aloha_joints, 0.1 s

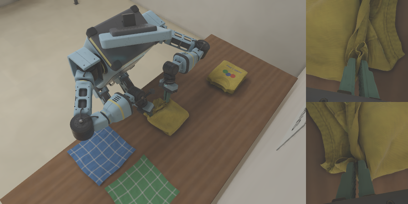R joints 119 47 -93 137 71 -71 -6, 400 -107 829, 21 30 -93, 96 10 25, 6. L joints 108 33 -81 131 -112 83 -2, 403 42 827, 20 -29 -94, -97 10 -24, 8. Torso joints 320. Base. Camera 879 -669 1903, -39 47 -79, 74 67 4
[1.881, 0.575, -1.413, 2.282, -1.962, 1.448, -0.034, 0.07, 2.082, 0.824, -1.618, 2.392, 1.246, -1.238, -0.098, 0.06, 0.320, 0.000, 0.000, 0.000]

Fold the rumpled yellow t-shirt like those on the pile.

[1.880, 0.575, -1.414, 2.289, -1.964, 1.450, -0.029, 0.15, 2.081, 0.828, -1.618, 2.400, 1.246, -1.238, -0.102, 0.15, 0.320, 0.000, 0.000, 0.000]
